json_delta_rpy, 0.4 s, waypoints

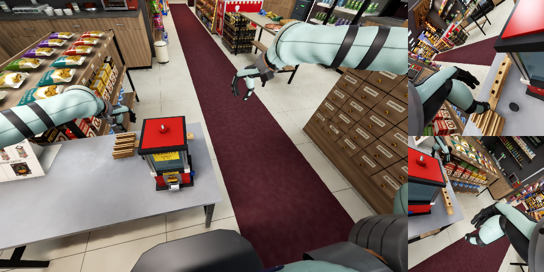R 508 -233 383, 0 0 -100, 87 49 0, 22, tips 13 22 104, 18 57 105, 4 57 105. L 594 187 239, -1 0 -100, -88 48 0, 44, tips 13 -11 104, 18 -67 105, 3 -68 105. Base. Head -12 45. Camera 107 -17 672, 64 -15 -75, -21 -98 1

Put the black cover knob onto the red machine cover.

{"right": {"position": {"x": -0.1, "y": -0.2, "z": 0.0}, "thumb": {"thumb_x": 0.0, "thumb_y": 0.1, "thumb_z": 0.0}, "middle": {"middle_x": 0.1, "middle_y": 0.9, "middle_z": 0.0}}, "left": {"position": {"x": -0.3, "y": -1.0, "z": -166.4}, "rotation": {"roll": 0.1, "pitch": -0.5, "yaw": 4.6}, "grip": 0.55, "thumb": {"thumb_x": 0.1, "thumb_y": 0.3, "thumb_z": 0.0}, "index": {"index_x": 0.0, "index_y": -0.1, "index_z": 0.0}, "middle": {"middle_x": 0.1, "middle_y": -0.8, "middle_z": -0.2}}, "base": {"forward": 0.0, "left": 0.1, "turn_left": 0.0}, "head": {"pan": 0.2, "tilt": 0.0}}
